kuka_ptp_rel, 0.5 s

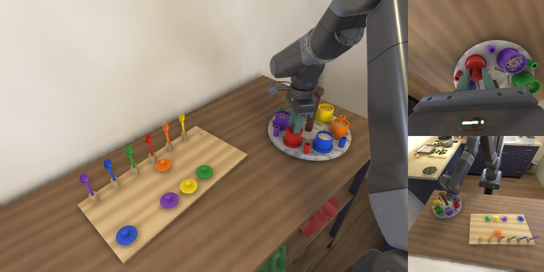R joints 22 47 79 0 54 96, 540 -264 86, 0 0 -100, 89 -46 0, 28. Torso joints 503. Base. Camera 99 313 631, 68 -36 -64, -52 -85 -7

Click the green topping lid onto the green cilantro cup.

PTP_REL {A1 -2.25, A2 -3.27, A3 0.39, A4 0.04, A5 2.90, A6 2.24}
GRIP(31.8)
